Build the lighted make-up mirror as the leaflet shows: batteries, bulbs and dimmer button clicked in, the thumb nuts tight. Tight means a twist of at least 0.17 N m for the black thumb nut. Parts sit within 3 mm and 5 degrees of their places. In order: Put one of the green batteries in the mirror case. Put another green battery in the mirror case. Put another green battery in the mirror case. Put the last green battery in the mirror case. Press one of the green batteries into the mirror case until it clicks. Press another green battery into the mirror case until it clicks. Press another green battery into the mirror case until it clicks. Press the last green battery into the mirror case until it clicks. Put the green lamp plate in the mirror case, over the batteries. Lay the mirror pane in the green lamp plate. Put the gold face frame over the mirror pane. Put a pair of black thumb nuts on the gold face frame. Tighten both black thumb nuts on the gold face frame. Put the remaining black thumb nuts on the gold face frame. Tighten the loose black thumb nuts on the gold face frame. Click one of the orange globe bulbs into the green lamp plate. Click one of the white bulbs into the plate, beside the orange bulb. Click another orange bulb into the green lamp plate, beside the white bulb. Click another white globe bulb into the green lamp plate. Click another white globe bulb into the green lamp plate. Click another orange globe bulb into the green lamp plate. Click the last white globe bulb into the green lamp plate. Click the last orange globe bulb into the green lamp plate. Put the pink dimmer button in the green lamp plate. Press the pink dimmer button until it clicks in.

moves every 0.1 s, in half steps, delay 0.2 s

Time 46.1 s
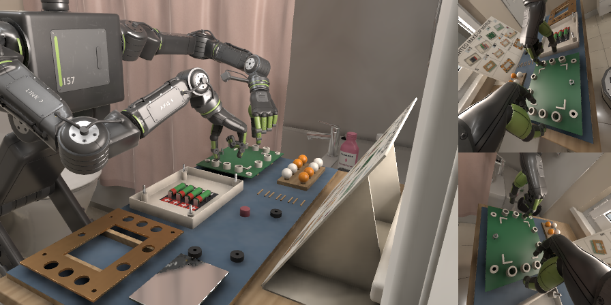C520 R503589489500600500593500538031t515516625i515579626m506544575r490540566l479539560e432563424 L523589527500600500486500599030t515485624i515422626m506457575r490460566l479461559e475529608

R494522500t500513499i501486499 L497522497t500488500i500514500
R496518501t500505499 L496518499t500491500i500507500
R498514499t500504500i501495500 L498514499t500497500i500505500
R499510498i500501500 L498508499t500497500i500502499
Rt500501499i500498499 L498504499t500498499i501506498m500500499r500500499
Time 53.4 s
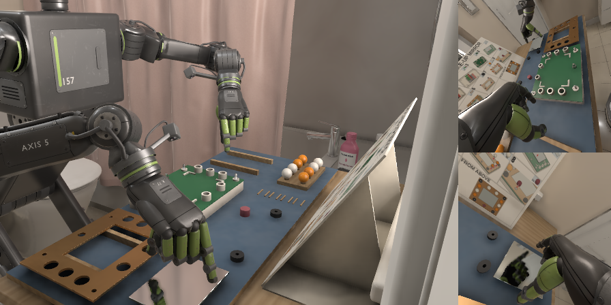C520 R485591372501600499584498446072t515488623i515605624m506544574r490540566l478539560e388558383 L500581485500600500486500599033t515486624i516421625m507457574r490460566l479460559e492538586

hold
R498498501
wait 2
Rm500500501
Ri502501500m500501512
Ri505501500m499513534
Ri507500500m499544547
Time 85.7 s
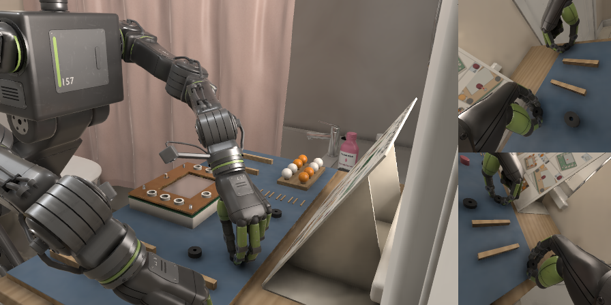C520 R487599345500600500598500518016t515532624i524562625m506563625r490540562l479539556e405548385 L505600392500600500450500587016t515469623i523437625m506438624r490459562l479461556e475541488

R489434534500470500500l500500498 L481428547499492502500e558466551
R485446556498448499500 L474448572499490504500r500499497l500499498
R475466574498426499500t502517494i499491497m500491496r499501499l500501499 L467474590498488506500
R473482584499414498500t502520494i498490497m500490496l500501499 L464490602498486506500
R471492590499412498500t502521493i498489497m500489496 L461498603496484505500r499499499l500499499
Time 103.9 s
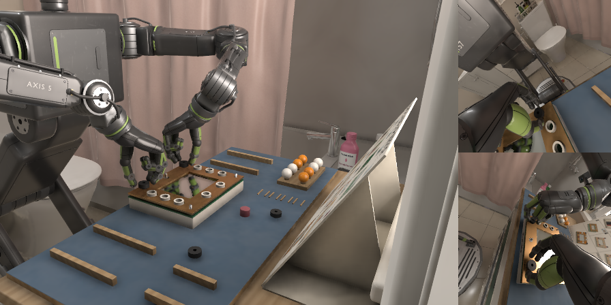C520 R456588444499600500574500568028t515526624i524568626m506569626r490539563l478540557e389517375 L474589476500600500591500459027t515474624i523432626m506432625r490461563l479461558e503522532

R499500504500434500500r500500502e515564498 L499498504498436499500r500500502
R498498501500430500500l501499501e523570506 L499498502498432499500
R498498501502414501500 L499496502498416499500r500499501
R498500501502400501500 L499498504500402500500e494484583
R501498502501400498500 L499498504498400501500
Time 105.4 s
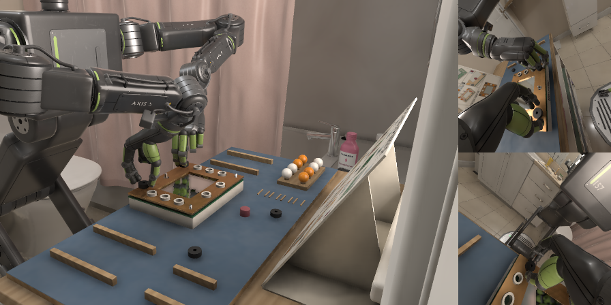C520 R456589444500600500408500540028t515526624i523568626m506569626r490540566l479539560e422528392 L473589477500600500502500600027t515474624i523432626m506432625r490460566l478461559e501515568

R498500501501408498500e542442545 L499498498498408499500
R498500499500414500500e536452543 L499500498498414499500
R498504499500428500500 L497502497501426498500
R498506499500448500500 L497506497501446498500
R498506499500466500500 L496506499501466498500
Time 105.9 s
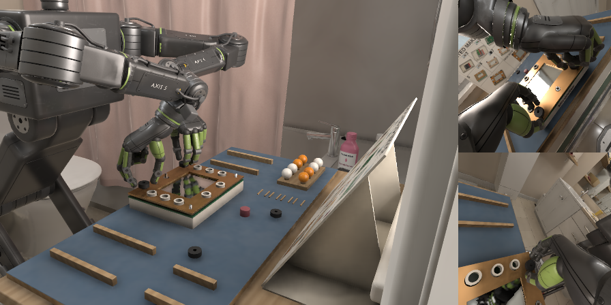C520 R456589444500600500406500465028t515526624i523568626m506569626r490540566l479539560e432519403 L473589477500600499432500574027t515474624i523432626m506432625r490460566l478461559e503528558

R498502501500484500500 L498504501502482501500
hold
hold
hold
hold
hold
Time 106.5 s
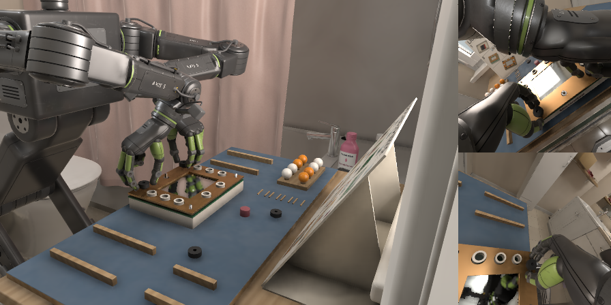C520 R456590444500600500416500446028t515526624i523568626m506569626r490540566l479539560e434519405 L473590476500600500417500556027t515474624i523432626m506432625r490460566l478461559e503533548

L497498497
hold
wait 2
Rt500502500i500498500m500498500 Lt500496500i500505500m500505500
R498498499500502500500t500507499i500496499m500496499r500501499l500500499 L498498501500502500500
R498498499500506500500t500502500i500498500m500499500r500501500 L498498501500506500500t500496500
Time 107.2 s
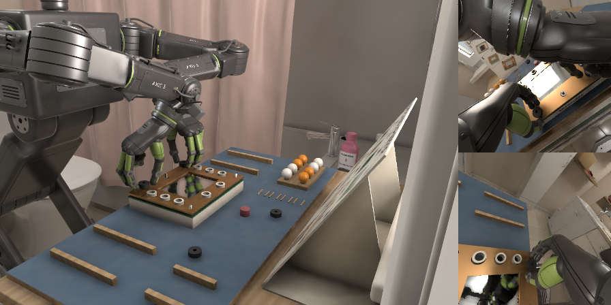C520 R456590444500600500416500446027t515526624i523568626m506568626r490540566l479539560e434519405 L473590476500600500417500556025t515473624i523433626m506433625r490460566l478461559e503533548

R498498499500510500500t500507498i500496499m500496498r500500499 L498498499500510500500t500498499i500503499m500501499
R496498499500522500500t501513497i499494499m500494498r500500497l500500497e495496495 L498498499500522500500t500492498i499505498m500503498r500500498l501500498
R496498499500540500500t502516495i499492498m500493497l501500497 L498498501500540500500t501486495i499508497m500506497r500500497
R496498499500568500500r500500497 L496498501500568500500t501485496r500500497l501499497e494472573
R496498499500590500500t503516495i499493498m500494498r500500497l501501497 L496498499500592500500i499509497m499507498r500500497
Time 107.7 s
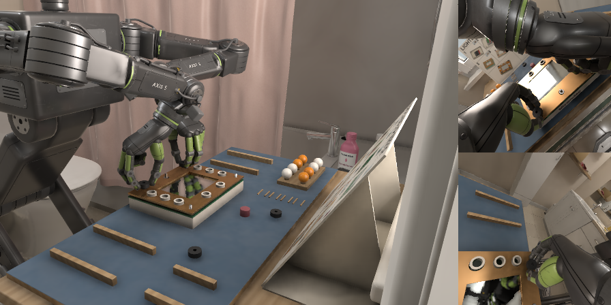C520 R456590444500600500409500458018t514530624i523563625m506563624r490540564l479539558e434519405 L473590476500600500426500567018t516470624i523436625m506436624r490460565l479461558e503532551

R496498499500594500500 L496496499500596500500r500500497l500500498
R494496498500588500500r500500497l500500498 L496496501500588500500t501488497i499508498m500505499r500500497l500500498
R494496498500578500500r500500497l500500498e461502460 L496496499498578499500t501487496i499509498m500506498r500500497l500500498e496434515
R496496501500568500500 L496496499498568501500l500499498
R496496501500560500500 L496496499500560500500t501489497i499508498m500505498r500499497l500499498
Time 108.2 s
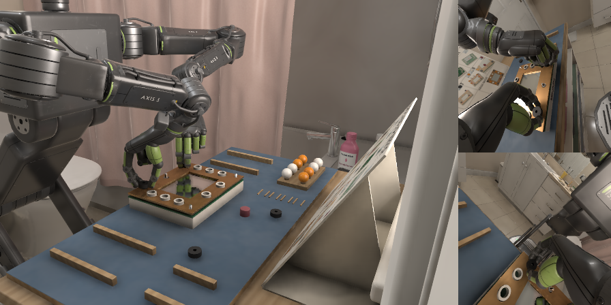C520 R456590444500600500406500534017t514531624i523563625m506563624r491540559l479539554e427523396 L473590476500600501495499600017t515468624i523436625m506437625r490460560l479460555e501523568

R496496501501556498500r499501499l500501499e463500469 L496496499500556500500t501492498i499507498m500503499l500499498e502478484
R494496500501558498500 L496498499500558500500i499506498l500499498e504496478
R494496500500560500500 L496498499500560500500r499499499
R496496501500562500500t504516495r500501499l500501499e455496469 L496496499500564500500t500492498
R496496501500570500500 L496496499500570500500r499499499
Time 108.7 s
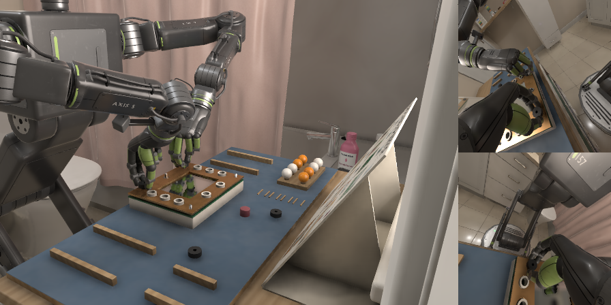C520 R456590444500600500439500579017t514531624i523562625m506563624r490541557l479541552e416522387 L474590476501600501549499587017t516469624i523436625m506437625r490459557l478458551e501512565

R496496501500586500500e433486465 L496498499500586500500t500491497r500498499
R496496501501598498500r500502499 L496498499500598500500t500489497i499507498m500504499
R495496503501598498500e433470473 L496498499500598500500t500487496i499508498e506522419
R495496503499590498500e454450487 L496498501500592500500t500484495i499509498m500505498
R495496503500576500500e472440496 L498498501500578500500
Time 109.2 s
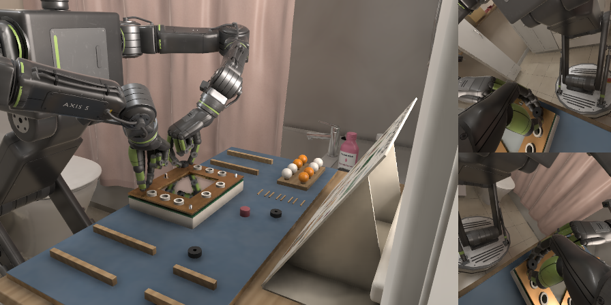C520 R456590443500600500519501598017t514531624i523563625m506563624r490543556l478541551e398518378 L473590476500600500598500521017t516470624i523437625m506438625r490457556l478458551e504522550

R497496503500560500500 L498498501500560500500t500485496i499508498
R497496503500552500500e495460505 L498498501501552498500t499487496i499507498m500503499
R495496505501548498500t505515496e490492499 L498498501501550498500t499489497i499506498m500502499
R495496505501552498500e478536488 L498498499501552498500t499491498i499505499m500501500
R496496505498560499500e474574480 L498500499501560498500t499492498
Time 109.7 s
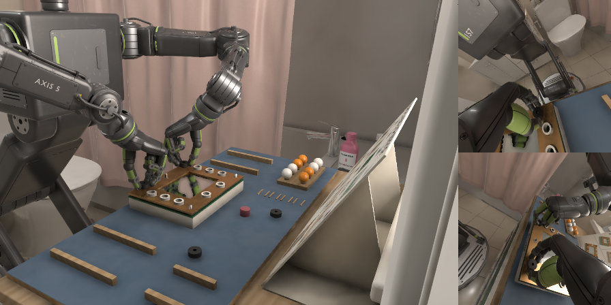C520 R456590443499600500567501575017t514532624i523563625m506563624r490543556l478541551e394507378 L473590476499600499595500468017t516470624i524437626m506438625r490457556l478458551e503523537

R496496505498566499500e483594487 L498500501501566496500t499493499i499504499m500501500
R497496503498576499500 L498500501501574496500t498496499i500504499m501500500r500501501l500500501e486490446
R497496503499588498500 L498500499501588498500t498497499i500503499r500501502l501501502
R499496504499594498500t504512496 L500500500501594498500t498498499m500499500r500501503l501501503e481486447
R499494504501586498500m500494498 L499500502499586498500t499498499r500501504l501501503
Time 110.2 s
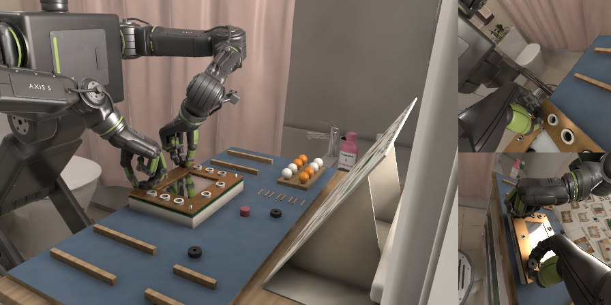C520 R456590444499600500597501522017t515532624i524564625m506564624r490543556l478541551e390523375 L473590476500600500559500419018t516470624i524436626m507438625r490457556l478458551e501522524

R499494504499570498500t503511496 L499500502499572498500r500501504l500501503
R501494504498550499500t503512496 L500500500501552498500t500495499i499506498m500502499r500501502
R501494504498532499500t503513496m500494498 L500500500499532498500t501490498i499508498m500504498r500500499l500500499
R499494504498516499500t503514496i499492498 L500498500499514498500t501488497i498510497m500506498r500500497l501499498
Ll501499498
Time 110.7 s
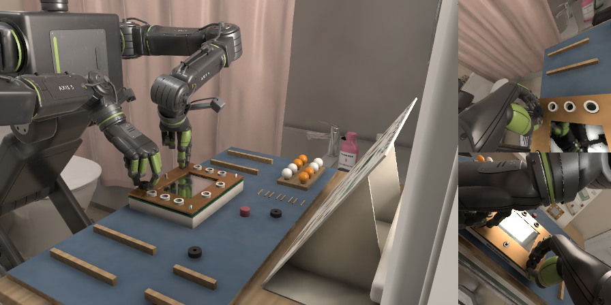C520 R456590444500600501591500460017t516532624i524564625m506563624r490543556l478541551e405532381 L473590476499600501498501400018t515469624i524435626m506437625r490459561l478460556e497520515

Rm500493497 Lt501491497i498509497m500504498r500499497l500499498
Rt502513496m500494498 Lt501493498i499508498m500503499l500500498
R499494502500494500500t502508497i499495498m500496498 L502498501499496498500t501495499i499505499m500502500r500500499l500500499
R499494502500480500500t500502500i500499500m500499500 L502496501498482499500t500499500i500501500m500501500r500501501l500500501e501498502
R499492502500460500500t500499500i500502500m500502500 L502496501498460499500t500501500i500499500m500499500
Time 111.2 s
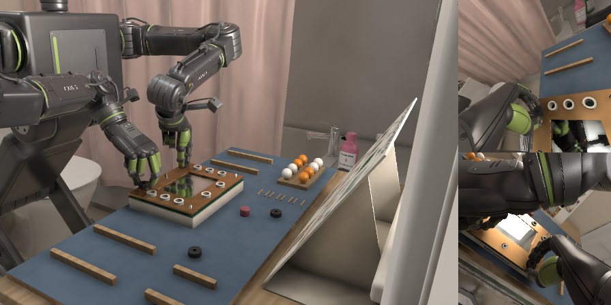C520 R455590444500600500590500456017t516532624i524564625m506563625r490543556l478541551e408534383 L473590476500600501495501400017t515468624i524435626m506438625r490458557l478459552e497520514

R499490502500428500500t500497500i500504500m500504500 L501494502499428498500t500503500i500497500m500497500r500500501e511504528
R498490501499406502500t500497500e416458465 L501492502499406498500t501504500i500496500m500497499
R498494501500404500500e428452474 L501492502498404499500t501503500
R499496502502412501500t500498500r500499502l500499502 L501494504500412500500m500498500r500500501l501500501
R500500500502422501500t499498500r500498506l500498505e476448496 L501498504499422502500t500501500i500500499m500498500r500500502l500500502
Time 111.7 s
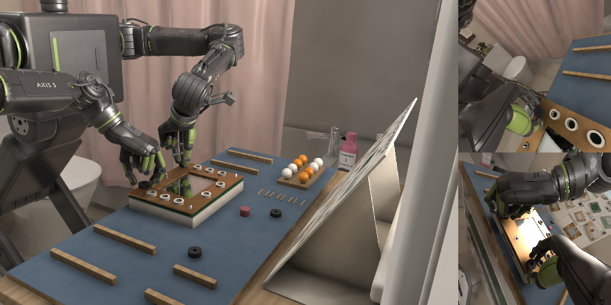C520 R455588444499600499599501513025t516528624i524568625m506567625r490543556l478541551e395527376 L473589475501600500550500414024t515472624i524431626m507434625r490459559l478459553e499520519

R500498500502432501500m500501500r500499504l500499504 L501500504498434501500t500501500i500501499
R499496502500440500500r500497504 L499498504498440499500t500502500m500499500r500500502l501502503e512502547
R499498502500442500500r500498504l501500502 L499496504500442500500r500500502l501502503
R500500500500438500500e512518501 L499498502500440500500
R500500500500434500500l500500502e509558498 L498500501500436500500r500500502l500500502e505498557
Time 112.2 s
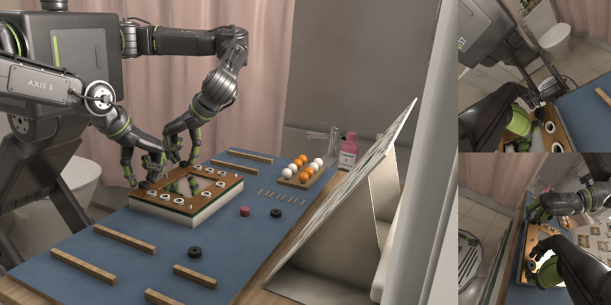C520 R456588444500600499570501571028t515526624i524568625m506568625r490540562l478540555e390514375 L473588476500600500593500464027t515474624i524431625m507432625r490459561l479460556e503522533

R498498501502434501500r500500502l500500502e514570502 L499496502498436499500l500500502e502496530
R497496503502422501500e534568511 L499496502498424499500r499500502
R498498501500404500500r500501501 L499498504498406499500r499500502
R499500502500398500500r500501501l500500501 L498498506498400501500e492482583
R501498504502406499500 L499496504498408501500r500501501
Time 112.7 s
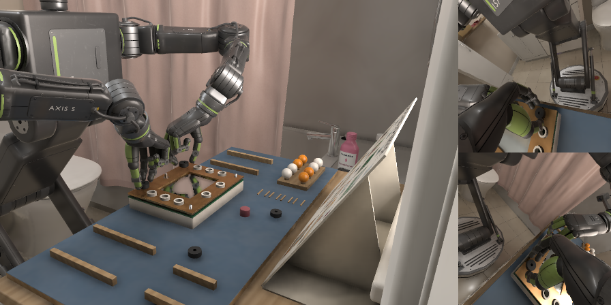C520 R456588443500600500511500599028t515526624i524568625m506568625r490539565l478540558e395526376 L473589475501600500596499529028t515475624i524431625m507432625r490459564l479461559e504521549

R499498502500414500500l500499501 L498498501498416499500e488448542
R498500499500428500500 L496498499500428500500r500501501
R498498499500442500500 L496496499500440500500
R498498499500448500500e540492528 L496496501499448502500e493474509
R498498499498448499500e540482528 L496498501499450502500e499512520
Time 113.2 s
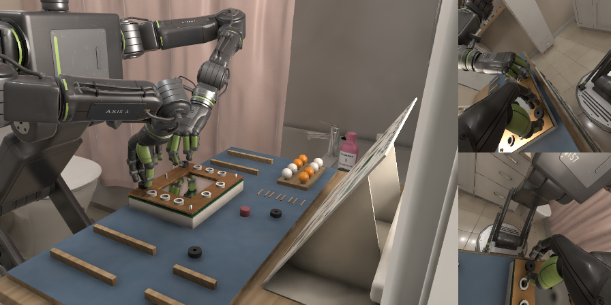C520 R456588444500600501434499575028t515526624i524568625m506568625r490540566l478539560e415531387 L473589476501600501543499590028t515475624i524431625m507432625r490460566l479461559e501508563

R500498500498444499500 L498500501500442500500e501556525
R499500502500438500500 L498500501501434498500e503582526
R498500501500434500500e537492533 L500498500499430498500e506580510
R498500501500424500500e539474538 L500498500500422500500
R498498501501410498500e546452546 L501496498500410500500
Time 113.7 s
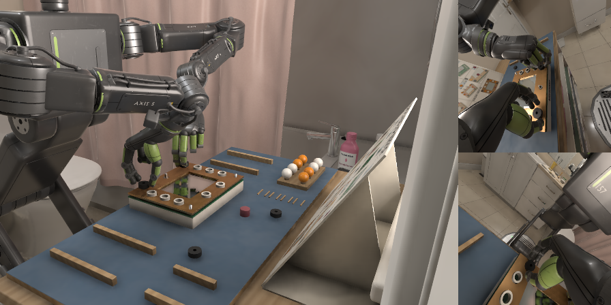C520 R456589444500600500406500535028t515526624i524568625m506568625r490540566l478539560e423528393 L473589477500600501496499600028t515475624i524431625m507432625r490460566l479461559e501517568

R498500499500410500500e538450544 L499498498499410498500
R498502499500420500500 L497500497499418498500
R498506499500438500500e515486521 L496506499500436500500
R498504499500458500500 L499506498500456500500
R498504501500474500500 L498506499502474499500
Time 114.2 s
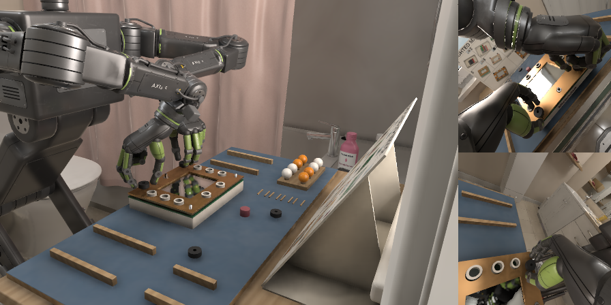C520 R456590444500600500408500460028t515526624i524568625m506568625r490540566l478539560e433520403 L473589476500600499428500569028t515475624i524431625m507432625r490460566l479461559e503530556

hold
hold
L498498499500500500500
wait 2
Rt500505500i500495500m500496500 L498498499500502500500t500496500i500505500m500504500
R498498499500502500500
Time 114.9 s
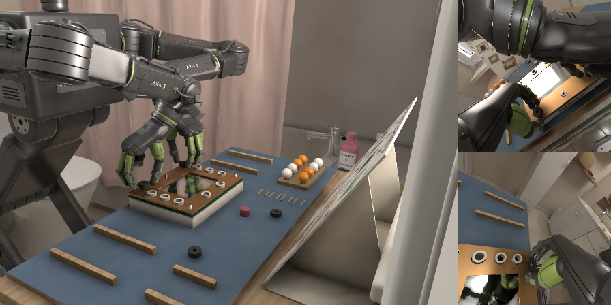C520 R456590444500600500416500446028t515526624i524568625m506568625r490540566l478539560e434519405 L473590476500600500417500556028t515475624i524431625m507432625r490460566l479461559e503533548

R498498499500506500500i500495500m500496500 L498498501500506500500i500505500m500504500
R498498499500510500500t500501499i499499499m500501500 L498498501500510500500t500501500i499500500m499500500
R498498499500522500500t501508498i499497499m500499499r500500498l501500498 L496498501500522500500t500496499i499502499m500502499r500500499l500500499
R496498499500540500500t502514496i499494498m500496498r500500497 L496500499500540500500t501489497i499506498m500505498r500500497l501500497
R496498499500568500500t502516495i499493498m500494498l501501497e482508476 L498500499500568500500t501485496i499509498m500507498
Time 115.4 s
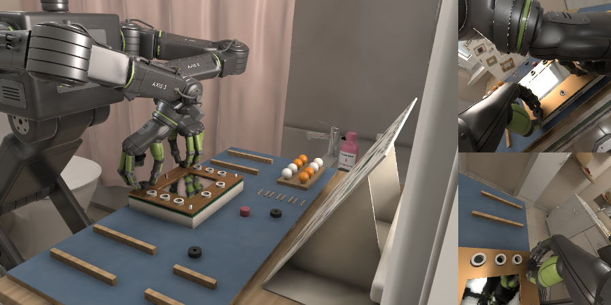C520 R456590444500600500413500451021t515529624i524564625m506565625r490540566l478539560e434519405 L473590476500600500421500561022t515472624i524435626m506435625r490460566l479461559e503533550

R496498499500590500500t503516495i499492498m500494498r500500497 L498498501500592500500i499508498r500500497l501499497e487460586
R496496499500596500500r500500497l501500497 L496498501500596500500t501486496i499508498m500506498r500500497l501499497
R494496498500588500500r500500497l500500498 L496498501500588500500i499509497m500507497
R494496498500578500500r500500497l500500498e461506460 L496498499500578500500r500500497l500500498e496438513
R496496499500568500500t503516495r500500497l500500498 L496498499499566502500r500499497l500500498
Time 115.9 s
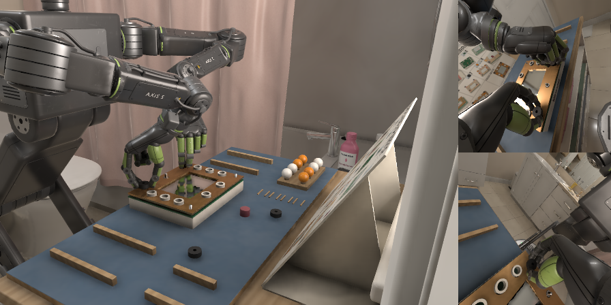C520 R457590444500600500404500527017t514531624i524562625m506563624r490540561l479539555e427522396 L473590476500600501488499599017t515468623i524436625m506437625r490460561l479460555e501523569

R496496501500560500500 L496496499499558502500
R496496501501556498500r500501498l500501498e465500470 L496496499498556499500t502486496r500499498l500499498
R496496501501558498500 L496498499499558498500
R496496501500560500500 L496498499501562498500
R496496501500562500500t504516495r499501499l500501499e455494469 L496498499500564500500m499505498r500499499l500499499
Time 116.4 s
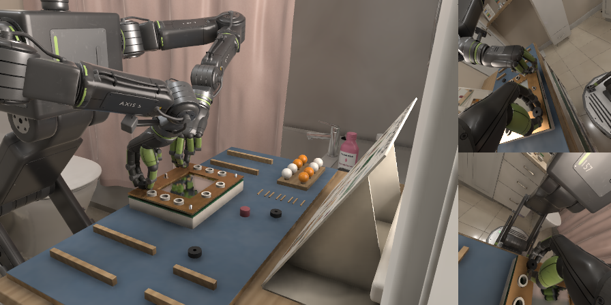C520 R457590444500600500430500572017t514531624i524562625m506563624r491541558l479540552e419523389 L474590476500600500538500592017t515469624i524437625m506438624r490459558l478459552e501512566

R496496501500568500500 L496498499499570502500
R496496501500586500500e433486465 L496498501500586500500
R495496503499600498500r500501499 L496498499500598500500r500499499
R495496503499598498500e433468473 L496498499502598501500e507518415
R495496503501590498500e454450487 L496498499500592500500
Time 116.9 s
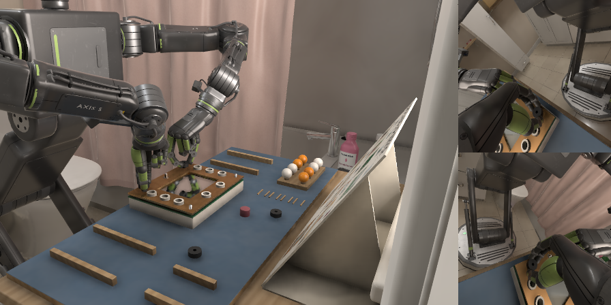C520 R456590444500600499502501600017t514531624i524562625m506563624r490542557l478541551e401519379 L474590476500600500592500538016t516469624i524437625m505438624r490458556l478458551e504521554

R495496503501576498500 L498498501501578498500
R497496503501560498500e490442506 L498498501501560498500
R497496503500550500500e500456508 L498498501501550498500
R496496505500546500500e494488500 L498498501501548498500t499485495r499499500
R495496505500550500500t505515496m500494498r500501499e480534488 L498498501502552499500
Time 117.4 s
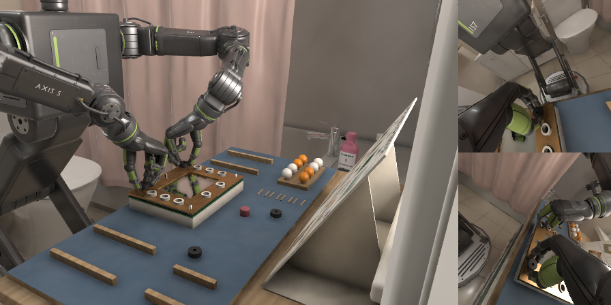C520 R456590443500600500559500581017t514531624i524562625m506564624r490542556l478541551e394508378 L473590476500600499597500477016t517469624i524437625m505439624r490458556l478458551e504523539

R495496505500560500500e470572479 L498500501502560499500
R497496503498568499500e480590484 L498500499501566498500
R498496501498574499500 L498498501499572498500
R497496503499586498500t505513496i499493498 L498500501499586498500e484490446
R499496504499596498500t504511497 L498500501501594498500
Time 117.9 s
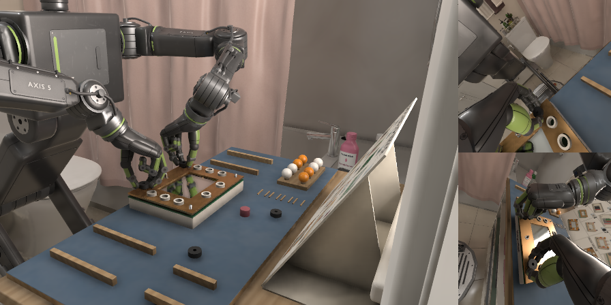C520 R456590444499600500595501533017t515532624i524563625m506564625r490543556l478541551e390522375 L473590476500600500567500425016t517469624i524436625m505439624r489457556l478458551e501522525

R499494504501588498500i498493498m500494498 L498500499501588498500
R499494504500572500500t503510497i498494498 L498500501501574498500t498486495m501504499e486488467
R499496504498552499500m499495498 L498498501501552498500
R499494504498534499500t502509497i499494498 L498500501501534498500
R499494502498518501500m500496498
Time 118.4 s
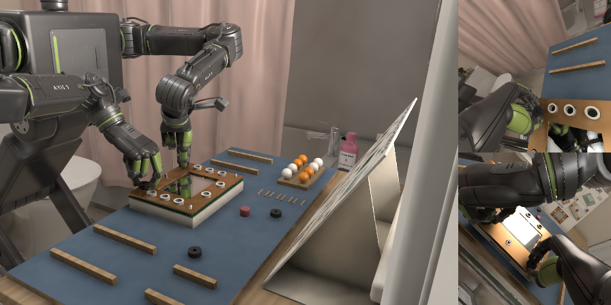C520 R456590444500600501593500463017t516531624i523563625m506564625r490543556l478541551e405532381 L473590475499600500502500400016t516468623i524436625m506438625r489457556l478458551e497519515

Rt502511497m500495498 L499500502499506498500
Rt502514496i499492498m500494498
Rm500493497
R499494502500496500500t501510497i499494498m500495498 L499498502498496499500t499491497i499506498m500504498
R499494502500482500500t500503499i500498499m500499499 L499496502498482499500t500497500i500502500m500501500
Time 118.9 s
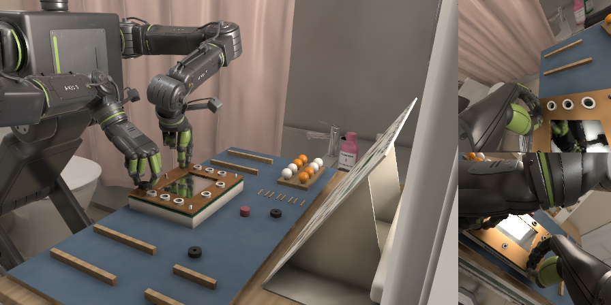C520 R456590444500600500590500456017t516532624i524563625m506564625r490543556l478541551e408533383 L473590475500600500494500400016t516468623i524436625m507437625r489457556l478458551e497519514

R498490501500462500500t500498500i500502500m500501500 L498494501500462500500t500501500i500499500m500499500
R498488501500432500500t500497500i500504500m500504500e431466464 L499492502500432500500t500503500i500496500m500497500e510504524
R498490501500408500500t500497500e413456462 L499490502498408499500e515504537
R498496501500404500500t500497500m500502500r500500501e423456471 L501492502498404499500i500498500m500498500e518508548
R498498501502410501500t499498500i500501500r500499502l501498502 L501496502500412500500t500501500m500498500r500501502l500501501
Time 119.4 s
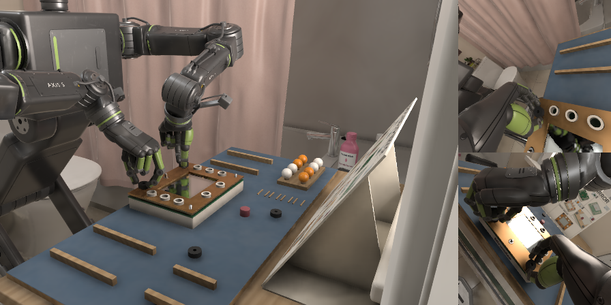C520 R456589444499600500600501492022t516529624i524566625m506566625r490543556l478541551e400529379 L473589475500600500532500405022t515471624i525433625m507435625r489457556l478458551e498520517

R499500502502420501500t499498500i500501500m500501500r500498506l500498505e476446496 L501498504500422500500t500502500m500498500r500500504l501503503
R502498501502432501500r500499504l500498505 L501498502500432500500i499500500r500501504l500501504
R500498500502440501500m500501501l500500503e503472503 L501498502498440501500t500502500r501503504l501501503e510500548
R499498502500440500500r500498503l501500502e513482506 L499498504498442501500t500502501r501503504l500499504
R499498502500440500500r500498504e512508501 L499496504500442500500r500502504l501501504
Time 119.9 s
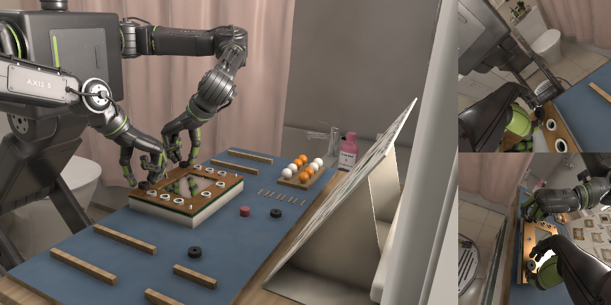C520 R456588444500600500578501562027t516526624i524568625m506568625r490541561l478539556e389516375 L473589475500600500588500453026t515473623i524432625m507432625r490458560l478460554e502522530

R499498502500438500500l500500502e511544499 L499498504500438500500r500500502l501501504
R498500501502436501500l500500502e515562500 L499498502498438499500r500500502
R498498501500426500500r500501501e527564507 L499498502498428499500r500499501l500500501
R498498501500408500500r500501501 L499498502500410500500r500499501
R499500502500398500500l500500501 L499498504500400500500r500499501e493482579
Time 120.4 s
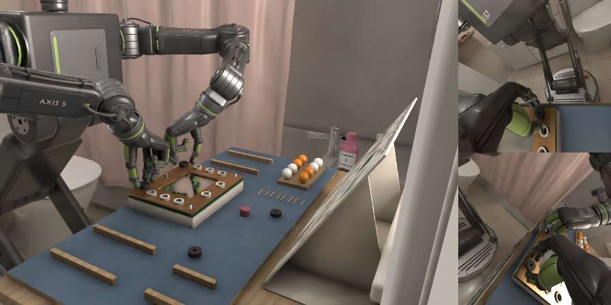C520 R456588443500600500532500595028t516526624i524568625m506568626r490539565l479539559e392522376 L473589476500600500600500509028t515475624i524432625m507432625r490461565l479461559e504521545

R499500504502400501500 L497498503498404499500
R499498502500410500500 L498496501498412499500e488448544
R498498499500426500500 L496496499498426501500
R498498499500440500500 L496496499498440501500
R498500499500448500500 L496498501499448502500e493468509
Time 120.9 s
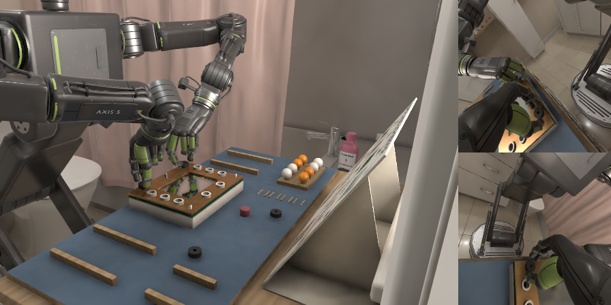C520 R456588444500600500443500582028t516526624i524568625m506568626r490540566l478539560e412530385 L474589476501600500554499584028t515475624i524432625m507432625r490460566l479461560e501511563

R500500500498450499500e538486527 L496498501500450500500e497498512
R500498500498446499500 L496498501500446500500e501542525
R498498501500440500500 L498500501500438500500e503572526
R498500501500436500500e537490533 L502498501500434500500e502582517
R498500501500428500500e539484538 L501498498501426498500
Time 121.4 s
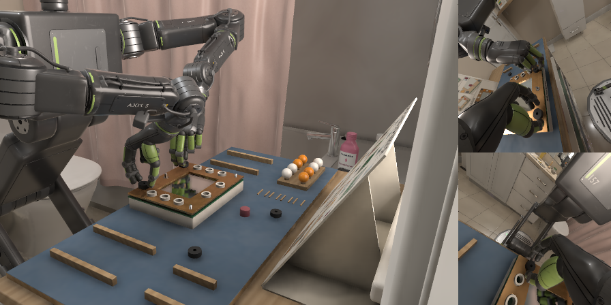C520 R456589444500600500412500548028t516526624i524568625m506568626r490540566l478539560e421528391 L473589476500600500512500599028t515475624i524432625m507432625r490460566l479461560e501511567

R499498502500416500500e544462543 L498498499501414498500
R498498499501410498500e540446544 L497498497498408499500
R498500499500416500500e529456537 L499500498498414499500
R498504499500432500500 L499502498501430498500
R498508501500452500500 L496506499502450499500
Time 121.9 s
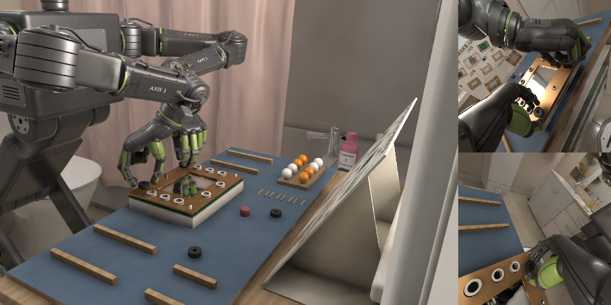C520 R456589444500600500405500469028t516526624i524568625m506568626r490540566l478539560e433519403 L473589476500600499435500576028t515475624i524432625m507432625r490460566l479461560e503529557

R498504501500470500500 L496506499501468498500
R498502501500486500500
hold
L498498499502500501500
hold
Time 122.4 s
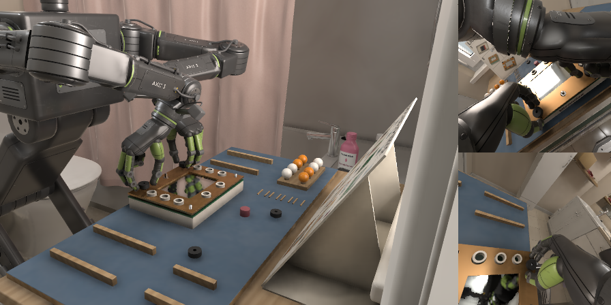C520 R456590444500600500416500446028t516526624i524568625m506568626r490540566l478539560e434519406 L473590476500600499418501557028t515475624i524432625m507432625r490460566l479461560e503533548

hold
Rt499504500i500495500m501495500 Lt500495500i500504500m500504500
R496498499500502500500 L498498501500502500500
R496498499500506500500t500504500 L498498501500506500500t500495500i500504500m500504500
R498498499500510500500m500498499 L498498499500510500500t500497499i500501500m499500500
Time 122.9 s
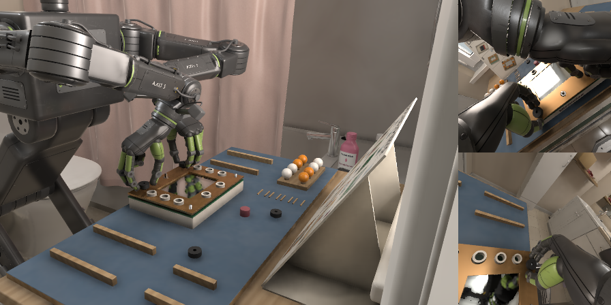C520 R456590444500600500416500446022t515528624i524565625m507565626r490540566l478539560e434519405 L473590476500600500418500557022t515471625i524435625m507435625r490460566l479461560e503533548

R498498499500522500500t501508498i499496499m499496498r500500499l501500498 L498500499500522500500t501492498i499503499m499503499r500500498l500500498
R498500499500540500500t502514496i499493498m499493497r500500497e492502490 L498500501500540500500t501486495i499506498m499506497r500500497l501500497
R498500499500568500500t502516495i499492497m499493497l501500497 L498498501500568500500t501485495i499507498m500507497
R498498499500592500500i499492498m500493498r500500497 L498498499500592500500t501485496i499508498m500507498r500500497l501499497
R497498497500594500500t502515496r500500497l501500497e467512460 L498498499500594500500i499509498r500500497e489454572
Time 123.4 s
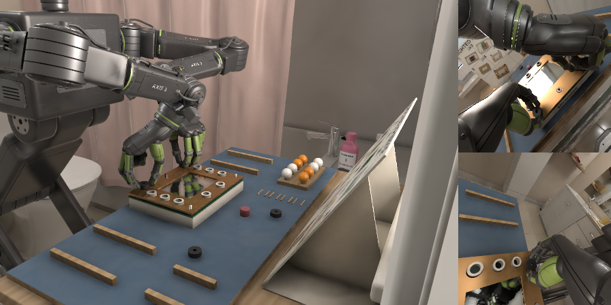C520 R456590444500600500403500476017t514531624i524563625m506562624r490540563l479539557e432520403 L473590476500600500440500580017t516468623i523435625m506436624r490460563l479461557e503529558

R497496497500586500500i498492498 L496498499500588500500t500486496l500500498
R497496497500578500500m500495498r500500497l500500498 L496498499499580502500r500500497l500500498e494438513
R496498499501566498500t503512497i499494498m500496498l500500498 L496498499498568501500
R494496498501558498500t503509498i499496499m500497499r499501497l500500498e463498467 L496496499498560499500t501488496i499507498m500505498r499499497l500499498e500474494
R494496498500556500500t503507498i499497499m500498499l500501498 L497496497500556500500t500491497i499505498m500504498l500499498e503482482
